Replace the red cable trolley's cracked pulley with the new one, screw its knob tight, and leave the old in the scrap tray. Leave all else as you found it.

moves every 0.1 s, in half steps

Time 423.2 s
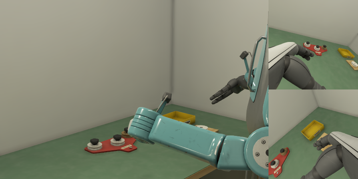C513 R580588585414548487508539592096t515488623i521606624m504606625e686551539 L520591496558549565577492437096t515512623i524395624m506394625e568568407

hold
hold
Li501500500
Li502500500m501500500
Lm502500500
hold
hold
Li501500500
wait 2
Rm500498500
Ri498500500m500481499
Ri496500500m500456485
Ri495500500m501444462
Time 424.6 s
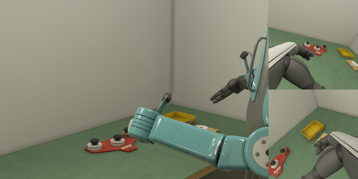C513 R580588585414548487508539592093t515488623i519606624m504586623e686551539 L520591496558549565577492437096t515512623i524395624m506394625e568568407

Ri496500500m502457456
Rm502480467
hold
Rm501498493
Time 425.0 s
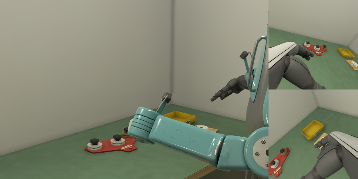C513 R580588585414548487508539592072t515488623i516605624m506544579e686551539 L520591496558549565577492437096t515512623i524395624m506394625e568568407

Ri500497501m500500495 Li500502501
R484498497503494500500t500505501i500490501 L494490495499504504500t500495501i500509501m500506500
R458496493506482500500 L483474486498508509500t500489501i500515501m500512500
R435492490511474499500i500493500 L471458478495512515500t500488501m500512500
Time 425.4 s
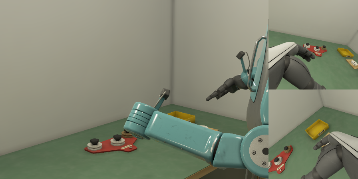C513 R574587584415549481500536593063t515492624i516596625m506544574e684552542 L517587494559552562575494434085t515505624i524407626m506402625e565567406

R423486489511470499500t500507500i500494500 L464448472494516519500t500487500i500510499m500512500
R412478486511468499500i500493500 L460440466493520520500t500488500i500511500m500512500
R405470485511468499500t500506500i500493500e432520589 L457436464493520520500t500488500i500512500m500512500
R402464482513470500500t500506500i500494500e422516586 L457434464493520520500t500487500i500506500m501512500
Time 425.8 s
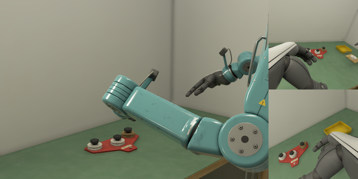C513 R558583580420551468481529594053t515498624i516589625m506544574e672557559 L510577488558563552567501425061t515492624i524418625m506415625e554561402

R403456481511472499500t500507500i500493500 L457434464495520522500t500496500i500505500m501505500
R408448479511472499500t500506500i500494500 L457434464495520522500t500497500i500503500m500505500
R412440477511474499500t500506500i500494500 L457434464493520520500t500497500m500503500
R417436474508476499500t500506500i500494500 L459434465493520520500
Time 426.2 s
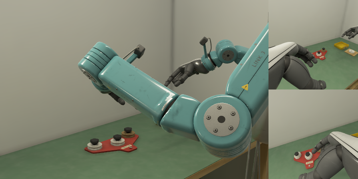C513 R536571574429555456461520590041t515506624i516581625m506544574e653559573 L500561478553575539552507415047t515485624i524423625m506423625e542553400

R421430469508476499500t500506500 L460436463493520520500i500502500
R426426466508476499500t500505500i500495500 L460436463495520522500t500491499i500505499m500505499
R432422463508478499500t500505500i500496500 L457436464495520522500t500499500i500501500m500501500
R439418461507478501500t500504500i500496500 L459436465493520520500t500501500i500499500
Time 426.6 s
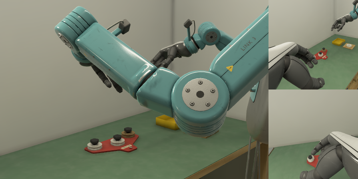C513 R521555566438559449446515583032t515512624i516575625m506544574e631557581 L491548470545585528538510408039t515480624i524426625m507426625e531543399

R445416456507478501500t500505500i499496500 L460436463492520522500m500498500
R452414451508478499500t500504500i499496500e408464519 L460436463493520523500
R458414448508478499500t500504500i500496500 L460436463495520522500m500499500
R467414446508476499500t500504500i500496500 L462436465493520520500
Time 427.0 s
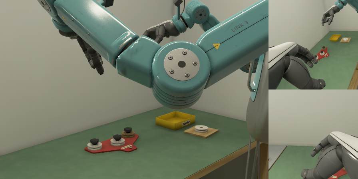C513 R511537555447562443433511574025t515517624i515571625m506544574e611550585 L482534462534592518522511403043t515483624i524424625m507424625e523531401

R478414439510474501500t500504500i500496500 L462436465492520522500e467426496
R488414434510474501500t500504500i500496500 L460436463493520523500e472418487
R496416431510472501500t500504500i500496500 L459436462495518522500e477416491
R504420427511470499500t500504500i500496500 L460436463495518522500e480418499
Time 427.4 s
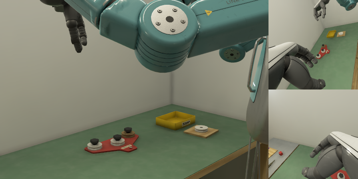C513 R509519541459567438420505559019t515522624i515566625m506544574e594540584 L472521453521597509506508400044t515483624i524424625m507424625e516514400

R511424425511470499500t500504500i500496500 L460436463492518522500e485418505
R510428427511468499500t500504500i500496500 L462438465492518522500e487422512
R503434432511468499500t500504500i500496500 L463440466495520522500e491424516
R495442441511470499500t499504500i500496500 L468450470494518519500e495438522
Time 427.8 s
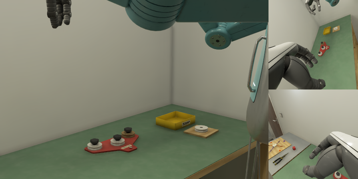C513 R511504526474573437408501540012t516526624i516562625m506544574e580528580 L464508445506600503491503400044t515483624i524424625m507424625e513497402

R489450451508474499500t499504500i500495500 L475460476494512516500
R492468469506482500500t500504500i501495500 L486474486497508510500
R496486486t500504500i500495500 L494488495
Rt500504500i500495500
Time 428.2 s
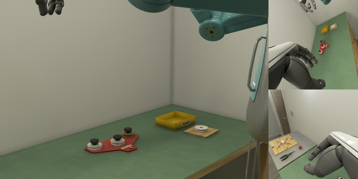C513 R510499520481576437404500530005t515530624i516557626m506544574e574520577 L461503442500600501486501401044t515483624i524424625m507424625e513490406

Rt500504500i500495500
Rt500504500i501495500
Rt500504500
Rt500505500
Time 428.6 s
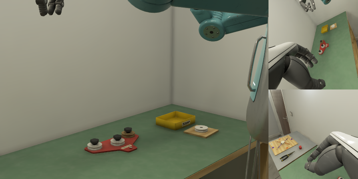C513 R510499520481575437405500530000t515535624i517551626m506544574e574520577 L461503443500600500486500401044t515483624i524424625m507424625e513490406

R502502501t500505500 L500502500
R500508500t500505500e499510502 L498508499e499512504
R500518500t500505500e497520500 L498518499e496522507
R497526500i500499500e496528499 L499526502e496532507
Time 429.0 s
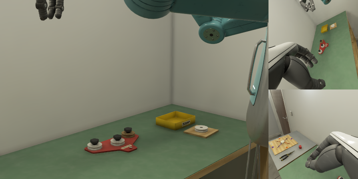C513 R511501520481575437405500530000t515539625i517552626m506544574e574522577 L461505442500600500486500401044t515483624i524424625m507424625e512493406

R499532502t501505498i501493498m500500499e496534499 L499532502e496538505
R500540500t500504498i500494498m500500497e496542499 L500540500e495548503
R500548500e497548500 L500548500e496554502
R500554500i500497499m500500497e500554500 L500554500e496558499
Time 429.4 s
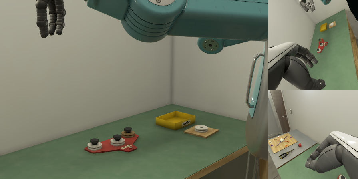C513 R510511520481575437405500530000t515539624i517550625m506544571e573531577 L461515443500600500486500401044t515483624i524424625m507424625e511503407

R500552500m500500498e499552502 L500552500e495554496
R500546500t500504499e496548502 L500548500e495550496
R500544500i501498499m500500499e494544500 L500544500e495546496
R499538502m500500499e494540500 L500538500e496542499
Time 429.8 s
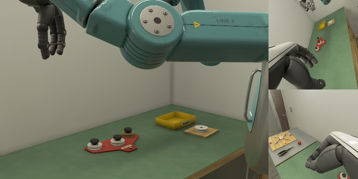C513 R510521520481575437405500530000t515538625i517549625m506544570e572542577 L461526443500600500486500401044t515483624i524424625m507424625e511514406

R499536502i500499500e493538502 L500536500e496540499
R500540500t500504499i500501500m500500501e493542502 L500540500e495544496
R500544500e493546502 L500544500e495546496
R498542499m500500502e492544501 L500544500e495546496
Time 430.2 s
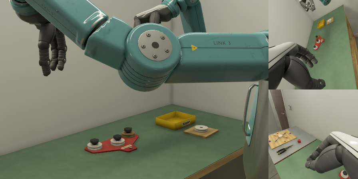C513 R510530520481575437405500530000t515538625i517549625m506544570e571551577 L460534443500600500486500401044t515483624i524424625m507424625e510524405

R498538499t500503499e492542501 L500540500e494544498
R500538500i500501500m500500501e493540502 L500538500498500499500e494542498
R500540500m500500501e492540503 L500540500e495542496
R499544502e492544503 L499542502e494546495
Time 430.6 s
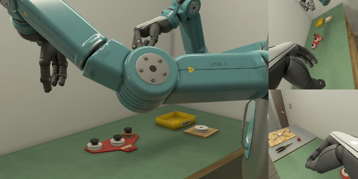C513 R510538520481575437405500530000t515538625i518549625m506544572e569560578 L461543443500600499486500401044t515483624i524424625m507424625e509533404

R499546502e490548502 L499546502e494550495
R500546500e490548502 L500546500e494552495
R500544500e490548502 L500546500e494552495
R500540500e489544501 L500542500e494548495
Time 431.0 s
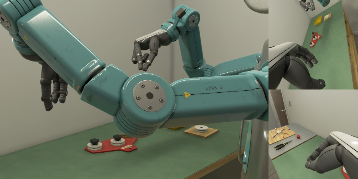C513 R510548520480575437405500530000t515538625i518549625m506544572e568570578 L460553443500600499486500401044t515483624i524424625m507424625e507544403

R500540500e489542501 L500542500e494548495
R500542500e490542502 L498542499e494548495
R500542500e489544504 L500542500e494548495
R500544500e487544502 L500542500e492548494
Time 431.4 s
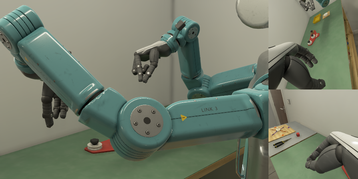C513 R510557520480575437405500530000t515538625i518549625m506544572e565580579 L460562443500600499486500401044t515483624i524424625m507424625e506554402

R500544500e487546502 L500542500e492550494
R500540500e486542501 L500540500e492548494
R501540498e485542503 L500540500e492548494
R501544498e485544503 L500542500e492550494
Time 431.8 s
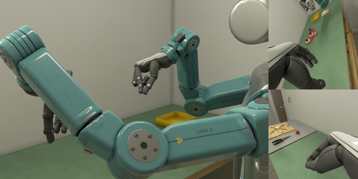C513 R510566520480575437405500530000t515538625i518549625m506544572e562589580 L460571443500600500486500401044t515483624i524424625m507424625e504565400

R500542500t500503499e485544503 L501542498e492552494
R500534500i500502500e482538503 L501536498e491546495
R501526498e480530502 L503526500e491540498
R501520498e486522501 L502518501e494528498
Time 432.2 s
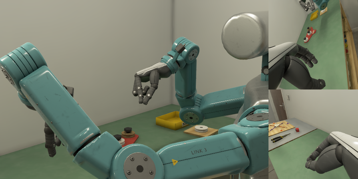C513 R510573520480575437405500530000t515538625i518549625m506544572e558598580 L461578443500600500486500401044t515483624i524424625m507424625e502575399

R503510500m500500499e494512500 L500510500502500501500e498514496
L501502498
hold
hold
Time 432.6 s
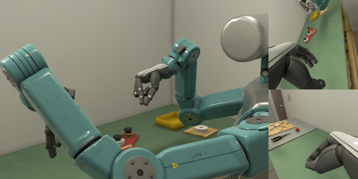C513 R511574520480575437405500530000t515538625i518549625m506544571e558599580 L461578442500600500486500401044t515483624i524424625m507424625e502576399

hold
hold
hold
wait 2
R500500500 B501500496
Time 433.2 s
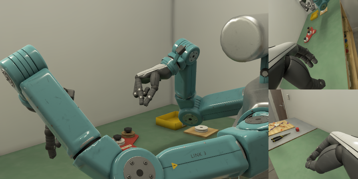C513 R510574520481575437405500530000t515538625i518549625m506544571e558599580 L461578443500600500486500401044t515483624i524424625m507424625e502576399

B502501488
B503502478
B504503468
B505503459
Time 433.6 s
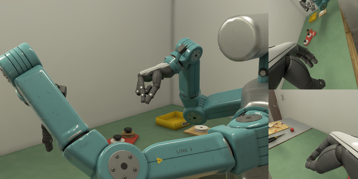C513 R512574528476575439407500537000t515538625i518549625m506544571e563599583 L457578455500600500478500402044t515483624i524424625m507424625e496576406

B507504451
B508504443
B509505436
Rt500503498 B509505431
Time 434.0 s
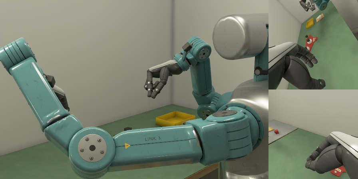C513 R519574546465575444416500554000t515538625i518549625m506544571e578599590 L451578484500600500460500408044t515483624i524424625m507424625e482576427

Ri500502500 B510505427
B511505424
Rt500504499i500501500m500500499 B511506422
Rm500500498 B511506421
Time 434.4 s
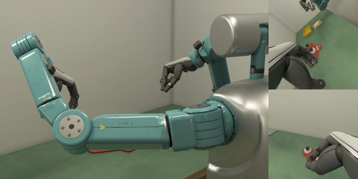C513 R532574566453575454431500572000t515538624i518549625m506544571e600599596 L452578522500600500440500420044t515483624i524424625m507424625e468576460

B511506422
Ri500501500m500500498 B510505424
B510505427
B509505432
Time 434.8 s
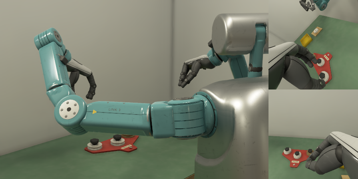C513 R550574583444575466449500586000t515538624i518549625m506544568e622599596 L461578558500600500423500436044t515483624i524424625m507424625e463576494

B509505437
B508504444
B506503452
Rt500503499 B505503461
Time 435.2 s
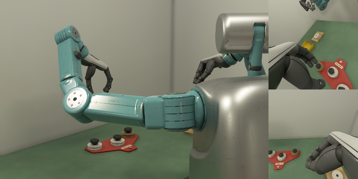C513 R564574592439575476464500593000t515538624i518549625m506544568e639599593 L473578583500600500414500449044t515483624i524424625m507424625e464576521

Ri500502500 B504503470
Ri500502500 B503502479
Ri500502500 B502501489
Ri500502500
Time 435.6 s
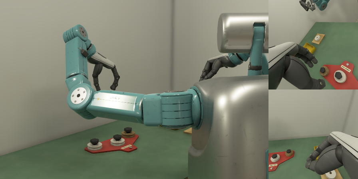C513 R569574595438575479469500595000t515537624i518549625m506544568e645599591 L477578590500600500411500454044t515483624i524424625m507424625e466576531

Ri500502500
Ri500502500
Ri500502500
Ri500502500
Ri500502500
Ri500502500
Ri500502500
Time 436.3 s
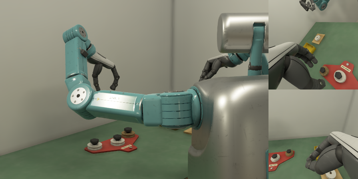C513 R569574594438575479469500595000t515537624i518549625m506544568e645599591 L477578590500600500411500454044t515483624i524424625m507424625e466576531

Ri500502500
Ri500502500
R496502499i500502500 L503504503
R473518495i500502500e504496501 L513524516e498504496
R447534491i500502500e507490504 L522548532e497506492
R428548489i500502500e505484507 L530566544e500516497
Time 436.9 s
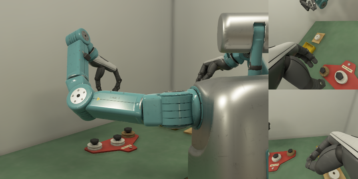C513 R563577593438576479469500595000t515537624i518549625m506544568e646598591 L480583593500600500411500454044t515483624i524424625m507424625e465577530

R417554487i500502500e496478507 L538578551e508528509
R412558486i500502500e479484503 L541584553
R411558484i500502500e457504495 L541584553500498500500
R411558484i500502500 L540582555
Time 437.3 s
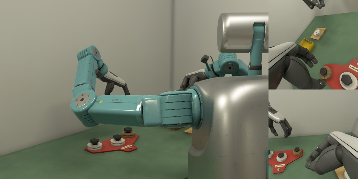C513 R545589590438576479469500595000t515537624i518549625m506544568e641595592 L488601604500600499411500454044t515483624i524424625m507424625e468584534

R411558484i500502500 L538580554
R411558484i500502500 L535570545
R411558482i500502500e440516478 L527556536
R411558482502498501500i500502500e446492486 L514532520
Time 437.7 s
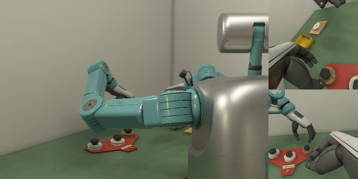C513 R526602587438576479468501595000t515537624i518549625m506544568e627600587 L495616614500600499412500453044t515483624i524424625m507424625e474590540

R411558484i500502500e448468493 L505510507
R411556484i500502500e447456491
R414554484i500502500e439456485
R422550486i500502500e440462481
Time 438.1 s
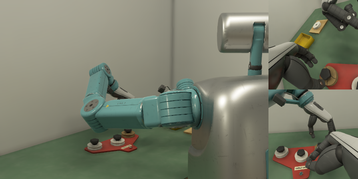C513 R509613584438576479467500595000t515537624i519549625m506544568e616592585 L496617615500600500412500453044t515483624i524424625m507424625e474590540

R437542491i500502500e449478477
R464522496i500502500e469492484
R487506497i500502500
Ri500502500
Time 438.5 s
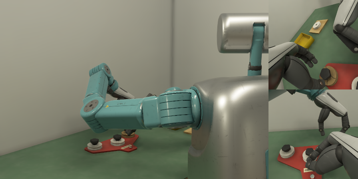C513 R498620582438576479468500595000t515537624i519549625m506544568e608589582 L496617615500600500412500453044t515483624i524424625m507424625e474590540

Ri500502500
R500504500i500502500 L500502500
R494518498i500502500 L503512500
R488536495500502500500i500502500 L508524499501502498500
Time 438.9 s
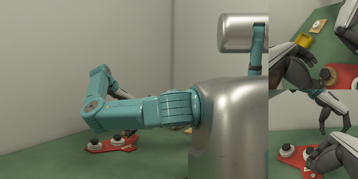C513 R498622581438576479468500595000t515537624i519549625m506544568e608590581 L496619615500600500412500453044t515483624i524424625m507424625e474591540

R484546491i500502500 L507528498
R484550491499502502500i500502500 L504526498500502500500t500497500i500502500m500503500
R491544495i500502500 L503526500t500495500i500505500m500505500
R497534497i500502500e497512492 L502526501t500495500
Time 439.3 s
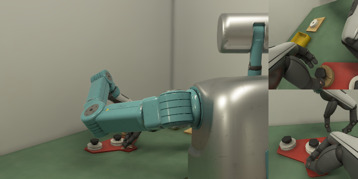C513 R495632580437575479469501595000t515537624i519549625m506544568e606596577 L497625615500600500411500454037t515480624i524427625m507427625e475594539

R500526500i500502500 L500524500t500495500i500505500m500505500
R500518500i500502500 L500520500t500496500i500505500m500505500
R500518500t500514494i502490495 L499512502t500496500m500505500
Rt501526487i505478486m500500499 L499506502t500496500i500505500m500505500
